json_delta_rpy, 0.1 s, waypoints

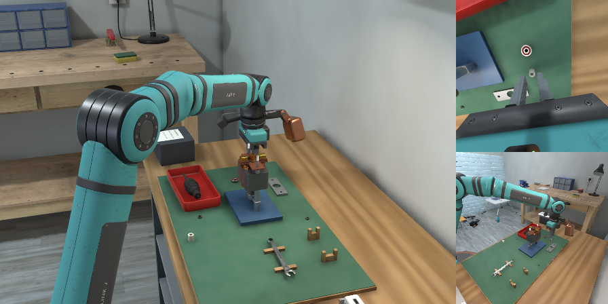R 600 589 58, 0 0 -100, -3 100 0, 23. Camera 218 -686 728, 21 88 -43, 97 -24 -1

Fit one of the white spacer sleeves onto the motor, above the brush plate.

{"arm": {"position": {"x": 0.0, "y": 0.4, "z": -4.3}, "rotation": {"roll": 0.4, "pitch": -0.1, "yaw": -0.1}}}
